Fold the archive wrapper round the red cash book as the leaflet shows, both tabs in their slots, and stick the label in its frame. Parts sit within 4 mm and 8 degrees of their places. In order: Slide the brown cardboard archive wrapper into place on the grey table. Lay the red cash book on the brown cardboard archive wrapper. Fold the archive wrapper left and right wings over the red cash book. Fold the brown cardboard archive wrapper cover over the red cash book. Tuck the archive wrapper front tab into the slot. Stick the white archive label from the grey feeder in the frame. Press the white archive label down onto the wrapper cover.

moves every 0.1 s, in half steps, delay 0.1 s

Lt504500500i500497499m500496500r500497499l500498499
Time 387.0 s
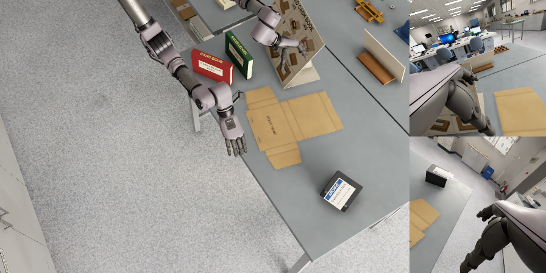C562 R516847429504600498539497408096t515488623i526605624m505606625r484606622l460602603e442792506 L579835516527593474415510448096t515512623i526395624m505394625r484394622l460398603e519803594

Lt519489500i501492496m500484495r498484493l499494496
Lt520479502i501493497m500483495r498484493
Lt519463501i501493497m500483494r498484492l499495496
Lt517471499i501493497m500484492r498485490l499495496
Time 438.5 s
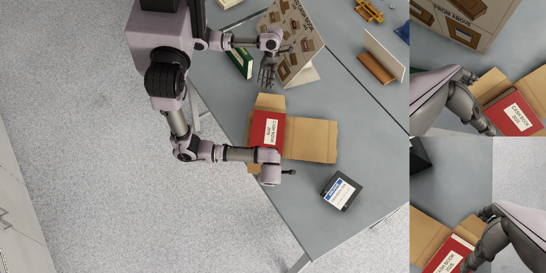C562 R553873410515550585491587451096t516488623i526606624m505606625r484607622l460602603e469823409 L558870511484547413491412454096t515512623i526394624m505394626r484394622l460398603e480824542

hold
hold
hold
Lm500499500
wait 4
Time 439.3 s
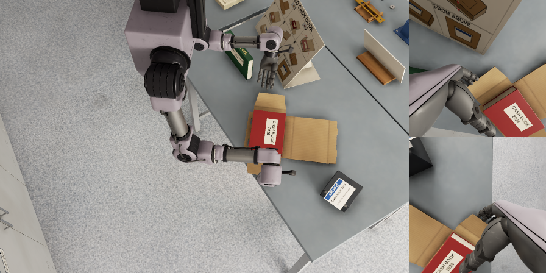C562 R553873409515550585491587451096t516488623i526606624m505606625r484607622l460602603e469823408 L558870511484547413491412454096t515512623i526394624m505394626r484394622l460398603e480824542

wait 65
Lt500495501i500496498m500495499r500495498l499497498
Lt499483502i501490496m500483495r498484493l499494496
Lt498472503m500483495r498484493l499495497
Lt498463501i501489495m500483494r498484492l499495497
Lt502461495i501491495m500488495r499486491l499495496
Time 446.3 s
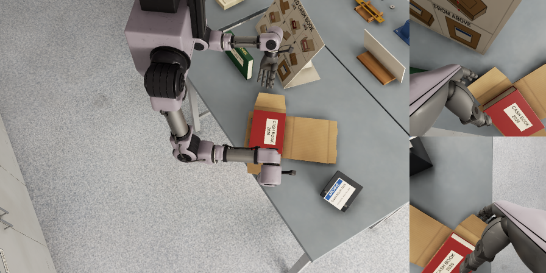C562 R553873409515550585491587451096t516488623i526606624m505606625r484607622l460602603e469823408 L558870511484547413491412454095t514491626i527385620m505377621r482379615l459394601e480824542

Lt505460489m500490496r499489492l499495496
Lt507463483i501494496m500492497r499492495l499495496
Lt507468480i501494496m500494497
Lt507472476i501494495m500496497l499495496
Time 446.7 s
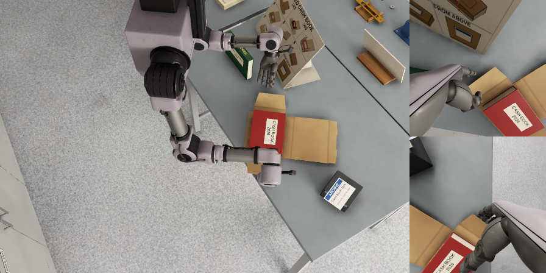C562 R553873409515550585491587451096t516488623i526606624m505606625r484607622l460602603e469823408 L558870511484547413491412454056t519442613i528377615m505364616r481364607l459390598e480824542

Lt506479477i501494495l499495496
Li501494495l499496496
Lm500499500l499496496
Li501494495l499496496
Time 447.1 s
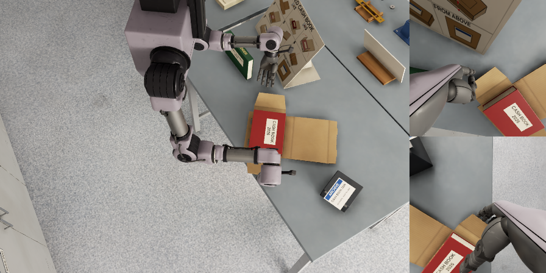C562 R553873409515550585491587451096t516488623i526606624m505606625r484607622l460602603e469823408 L558870511484547413491412454035t526417588i528372612m505361613r481364607l458386594e480824542

Li501494495
Li501494495l499496496
Li501494495l499496495
Li501496495l499496495
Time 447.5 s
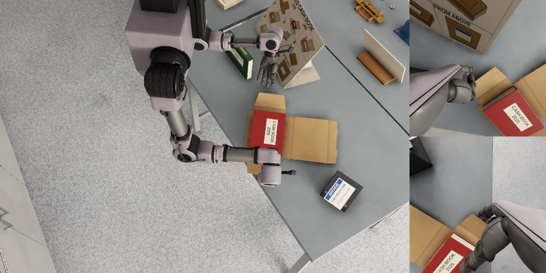C562 R553873409515550585491587451096t516488623i526606624m505606625r484607622l460602603e469823408 L558870511484547413491412454038t526416587i529366607m505360614r481364607l457382590e480824542

Ll499496495
Li500497497
Li500496496l499496495
Ll499496495
Lt500501501i500498498
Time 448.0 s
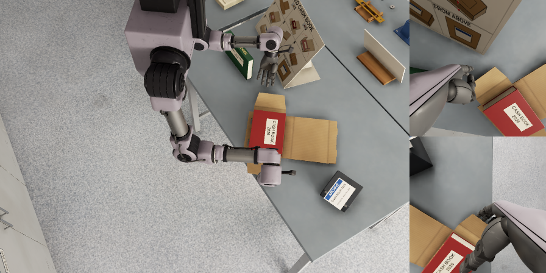C562 R553873409515550585491587451096t516488623i526606624m505606625r484607622l460602603e469823408 L558870511484547413491412454039t526416587i529363604m505360614r481364607l456379587e480824542

Lt500501502
Lt500500503l500500499
R500502500 L500500500498500501500l500501501
R499518502 L493504498488500502500t500500502l500502502
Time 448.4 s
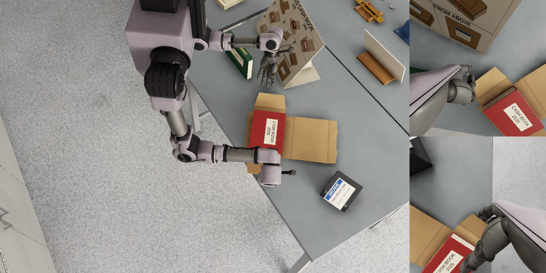C562 R553873409515550585491587451096t516488623i526606624m505606625r484607622l460602603e469823408 L558870511484547413491412454040t526416590i530362603m505360614r481364607l455376584e480824542

R499538502 L486508494475500506500
R497542505 L483512499471500507500
R500534506 L490516501472500504500
R502518514500502500500 L494512495476500503500
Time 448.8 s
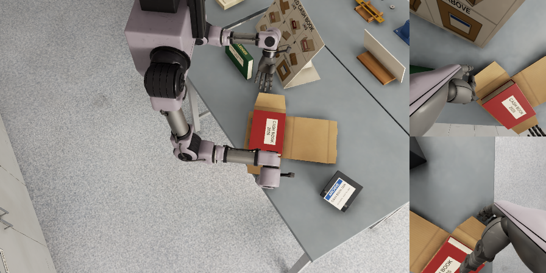C562 R552880410515549586491587451096t516488623i526606624m505606625r484607622l460602603e469823409 L555872510482531407495405470040t526416591i530362603m505360614r481364607l456378585e479823549

R506504525502502499500 L496502487480498504500
R506496532 L497494482484498503500
R506490532 L497488484486500502500
R505480530502500499500 L498478486486500502500r500501500
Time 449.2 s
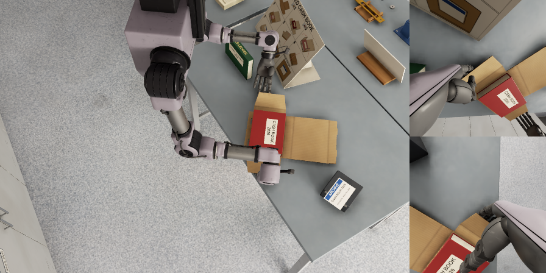C562 R553881415516549586491587452096t516488623i526606624m505606625r484607622l460602603e470823414 L554872507482517403497401483040t526416591i530362603m505360614r481364606l456378585e479822553

R506468525504500499500 L498466486486500502500r500499498
R506458525506500498500 L497460484482500503500
R505452530506500500500i500498501 L497456482478500505500i500497497r500500499
R507454538508498500500 L497456478476500505500i501495495m500503502r500501501
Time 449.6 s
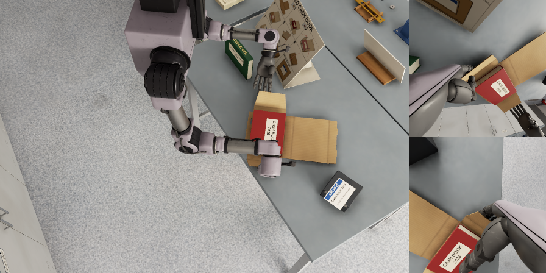C562 R554873421517546587491589454096t516488623i526607624m505607625r484607622l460602603e470823418 L554864504482505402499400495041t526416591i530362603m505358612r481363605l456378585e479821555

R508460541512498498500 L495462470476500505500i500499499m500506504
R509466543518500497500 L492472461476500503500i500502502m500509506
R508474548522500495500i500497500 L492480452476500503500m500510507
R508488548524500495500i500497501m500497501 L491494450476500505500i500503502m500509506
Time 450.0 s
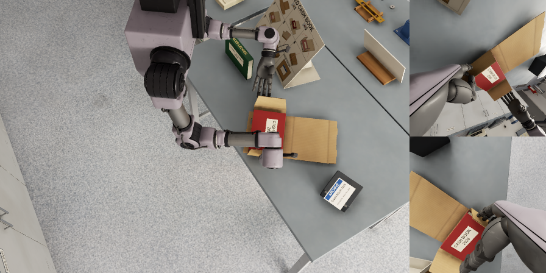C562 R556865430517537591493593463096t516487623i526606624m505608625r484607622l460602603e471823422 L552856497482488402502401512040t526416591i530361602m505362614r481364606l456378585e479821556

R508502548524500497500i500497500 L492508452476500505500m500505504
R508516541524500497500i500501500 L492522459474500504500i500501501m500499500
R506528532524500495500 L493532462472500504500m500491494
R503534518522500495500i500503499m500498500 L494534468472500504500m500486489
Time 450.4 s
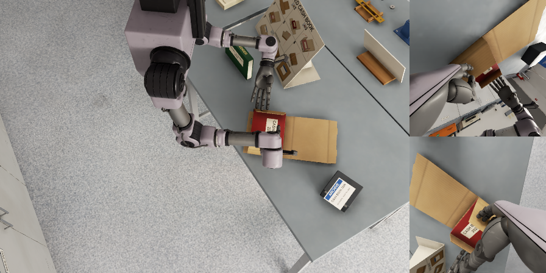C562 R558865440518521596496598480096t515487623i526604625m505605625r484607622l460602603e471823424 L550858487483469406505405530037t526416591i530363604m505367618r481364606l456378585e480823549

R500534508518500497500i500501500 L494532468475500506500m500486488
R499526502m500501500 L492526461475500506500m500487488
R498518501m500504500 L490518447472500504500m500492493
R498512501m500506499 L487514437476500503500m500500501
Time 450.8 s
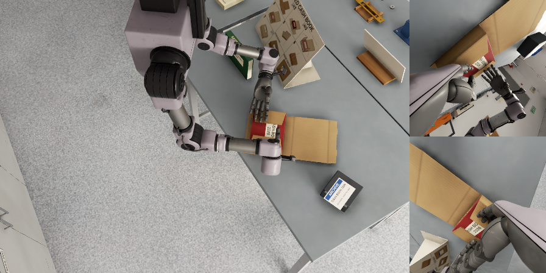C562 R558871442518511598498599489096t516488623i526606624m505601626r484606622l460602603e471823421 L549863479484450415509413549044t526416591i529363604m505352607r481364606l456378585e486823542

Rm500507498 L486512433480500504500m500506505
Rm500510498 L486508433485500505500
R498504501502500499500m500512498 L488506433489500504500m500503503
Rm500513497 L490510447m500501502
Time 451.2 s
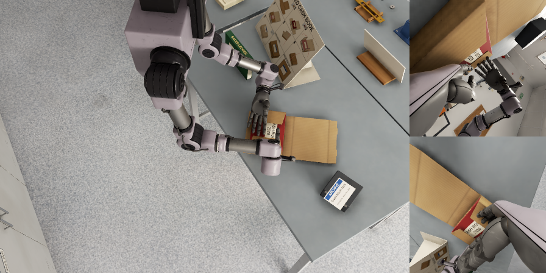C562 R558871442518511598498599489096t516488623i526605624m505599627r484606622l460602603e472823421 L546864465486437423512422562041t526416591i529363604m505358612r481364606l456378585e491823531

Rm500514497 L494516466498500499500m500502502
Rm500515496 L496514487
Rm500516496
Rm500517496 L498504501r500499500
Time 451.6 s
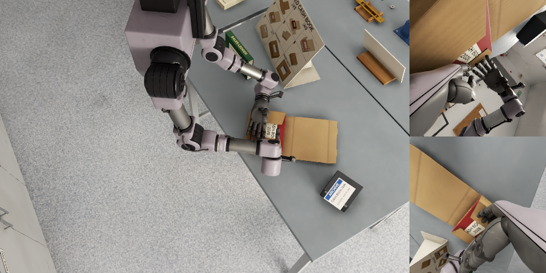C562 R558871442518510598498599490096t516488623i526605624m505601626r484606622l460602603e472823421 L545866458486436425511423563039t526416591i529363604m505363616r481365607l456378585e494822525

Rm500517495 Lr500498499
Rm500518495 Lm500497498
Rm500519494 Li500499499
Rm500520494
Rm500520494 Li500498498r500500499
Rm500521494 Lr500499498
Rm500521493 Li500498497r500498497
Rm500521493 Li500497497
R498508499499500498500m500522493 Lr500496496
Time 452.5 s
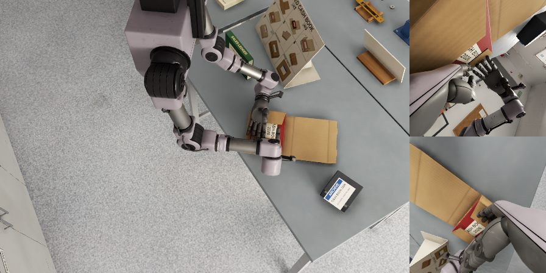C562 R559871442518510598497599490096t516488623i526605624m505603626r484606622l460602603e472823421 L545866458486436424512423563039t526416591i529364604m505362616r481366607l456378585e494822525

R505492490494500500500m500522492 L499504502500500500500
R518474478485500500500
R545478461475500499500m500518493
R569492452470500497500m500508497
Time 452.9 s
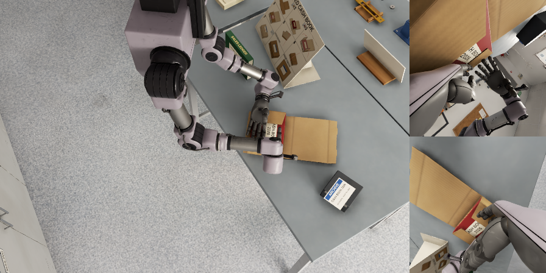C562 R560868440518515597496599485096t516488623i526605624m505617622r484606622l460602603e473823421 L545866458486436425512423563040t526416591i530362603m505361615r481365606l456378585e494822525

R585500451467502495500m500500501
R587506455469506495500m500493503 Li500501501r500499501
R585512463476514491500m500485505 Li500502502m500501501r500501502
R585518470486522488500m500486504 Li500503502m500502502r500502503
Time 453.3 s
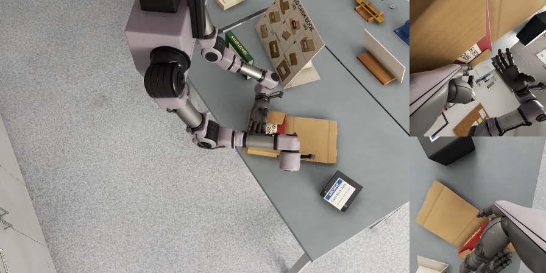C562 R577869429520536591498593463096t515487623i526605624m505622621r484607622l460602603e489819421 L545866458486436425512423563040t526416591i530362604m505361615r481364606l456378585e494822525

R585524476491528486500m500490503 Lr500501501
R585524478495532483500 L499502502i500499499r500499499
R581526479495532483500 Li500496497r500499498
R578528482495530485500
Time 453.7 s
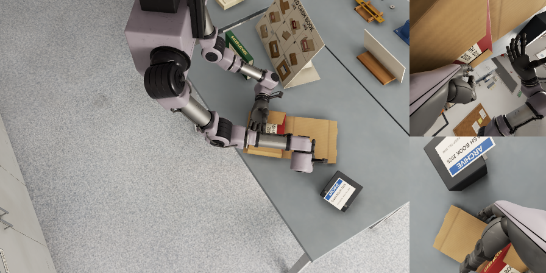C562 R597873424540539583501590457096t516488623i526605624m505607625r484607622l460602603e500814420 L545867458486436425512423563037t526416591i529366606m505363617r481365608l456378585e494822525

R558528491497520490500 Li500496496
R535528500496510495500 Li500496496r500498498
R518520511498504499500 Lr500496497
R510508524 Li501496496r500496496
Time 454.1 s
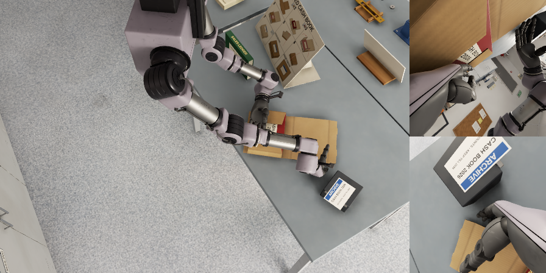C562 R610879421554537576502589455096t516488623i526605624m505606625r484607622l460602603e510807419 L545866458486436425512423563038t526416591i529363604m505363617r481365607l456378585e494822525

R505502530 Lr500496496
R502502529 Li500497497
R502500520r500502499
R499496511
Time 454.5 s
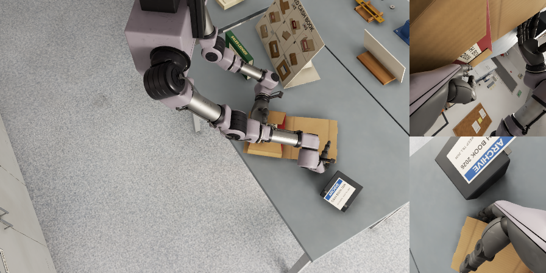C562 R612880426555537575501589455096t516488623i526605624m505606625r484605622l460602603e512806423 L545866458486436425512424563039t526416591i530362603m505363617r481364606l456378585e494822525

Rr500502499
hold
Rr500500501
hold
Rr500499500l500498501
R500488500506502494500
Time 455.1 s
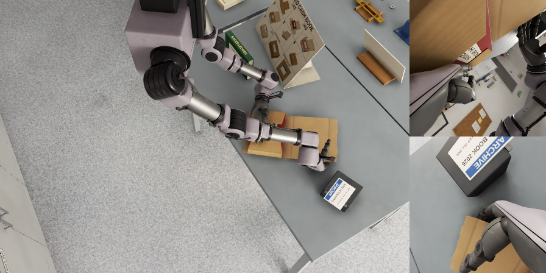C562 R612880427554538575502589454096t516488623i526605624m505606625r484607622l460603602e512806423 L545866458486436425512424563039t526416591i530362603m505363617r481364606l456378585e494822525

R498474499510502486500
R494466495511502482500l501497502
R493466496511500482500
R491466497512498484500
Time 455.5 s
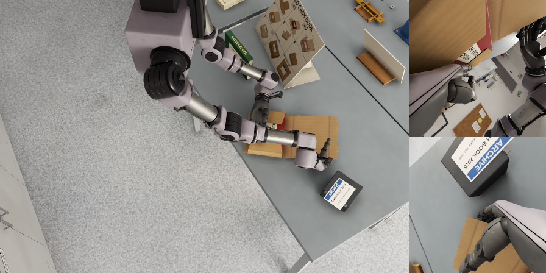C562 R611874427558527577510591460096t516487623i526605624m505606625r484606621l460603603e504812422 L545866458486436425512424563039t526416591i530362603m505363617r481364606l456378585e494822525

R487468500510498486500
R485468500509496487500
R483468499509496487500
R481470500507498488500l501497502
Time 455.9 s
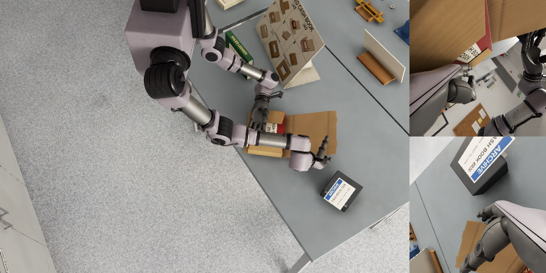C562 R609867426559518579519592465096t516487623i526605624m505606625r484606621l460602603e498815421 L545866458486436425512423563039t526416591i530362603m505363617r481364606l456378585e494822525

R480470502505498490500
R478470505504498493500
R476472505500500494500
R477472507500500492500
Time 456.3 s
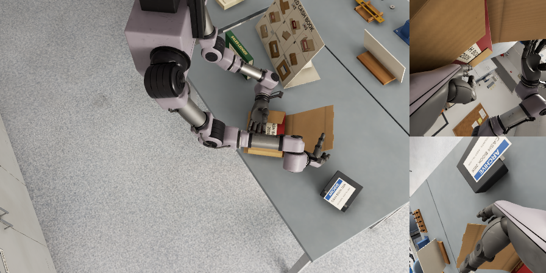C562 R604860427558511581527591469096t516488623i526605624m505606625r484606621l460602603e491818421 L545866458486436425512424563039t526416591i530362603m505363617r481364606l456378585e494822525

R477472507500500492500
R477470507500500494500
R477472507500500494500
R487480504
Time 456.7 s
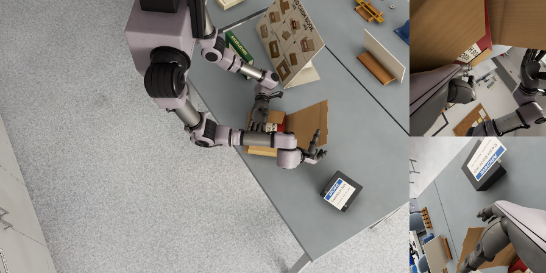C562 R599854428559509580532589467096t516488623i526605624m505606625r484606621l460602603e484821423 L545866458486436425512423563039t526416591i530362603m505363617r481364606l456378585e494822525

R495494504
R510510499503500503500
R522528495504500507500
R529534493503500510500
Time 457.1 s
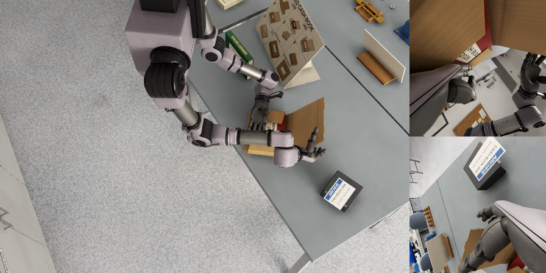C562 R598853428559508580533589467096t516488623i526605624m505606625r484606621l460602603e482821424 L545866458486436425512423563039t526416591i530362603m505363617r481364606l456378585e494822525

R529536493503500510500
R522530495502502508500
R513522496500502506500
R508518498500500506500l500499500
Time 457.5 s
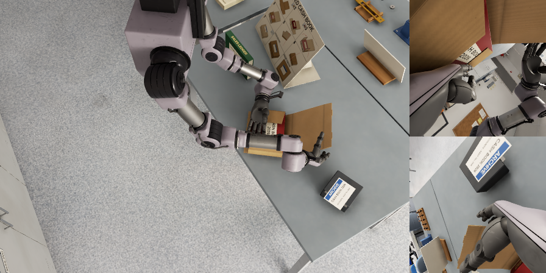C562 R604859426558509581528591469096t516488623i526605624m505606625r484606621l461601604e490818421 L545866458486436425512424563039t526416591i530362603m505363617r481364606l456378585e494822525

R508518498502500506500
R508516498
R506514498499502504500l500499501
R502510493l500500501
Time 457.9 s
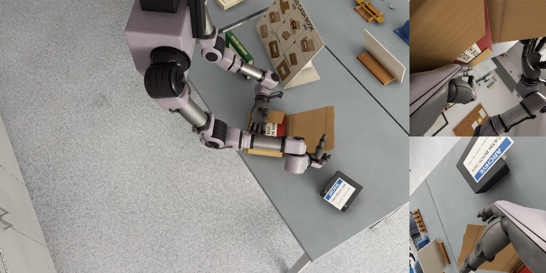C562 R606863426558511581525592470096t516488623i526605624m505606625r484606621l461600604e495816420 L545866458486436425512424563039t526416591i530362603m505363617r481364606l456378585e494822525

R500508487501500502500l500498501
R497506484l500500499
R497504484l499503498
R495504483
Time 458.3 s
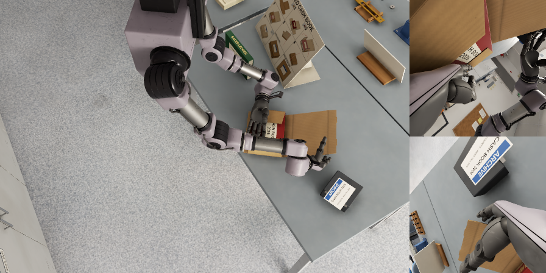C562 R607864424558511581524592470096t516488623i526605624m505606625r484606621l461597606e495816418 L545866458486436425512424563039t526416591i530362603m505363617r481364606l456378585e494822525

R493502477
R495502476l499504498
R495502476
R497500482
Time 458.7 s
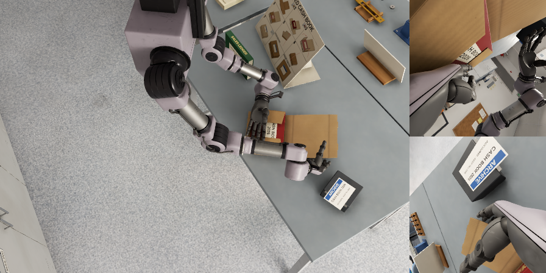C562 R606865419558511581524592470096t516488623i526605624m505606625r484606621l461599605e495816415 L545866458486436425512424563039t526416591i530362603m505363617r481364606l456378585e494822525

hold
hold
hold
hold
R488512510493492511500
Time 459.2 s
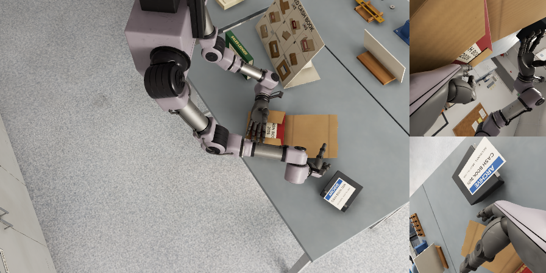C562 R606865417558511581524592470096t516488623i526605624m505606625r484606621l460602603e495816413 L545866458486436425512424563039t526416591i530362603m505363617r481364606l456378585e494822525

R481522519487482521500
R478524524486478523500
R479524521484478524500
R477528522485480526500
